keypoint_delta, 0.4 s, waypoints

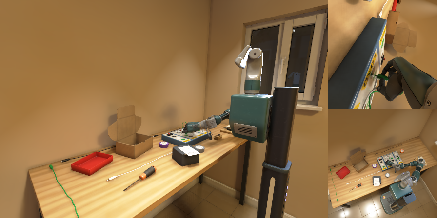R 179 386 1232, -44 49 75, -88 -7 -47, 1, tips 16 35 106, 19 57 109, 6 45 63, -10 43 55, -22 42 50. Base. Camera 453, 0 16 99, 100 -2 0

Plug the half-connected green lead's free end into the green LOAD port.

R502504500497499497505500501t503517491i503484489m500500500r500500500l500500500 B500500500
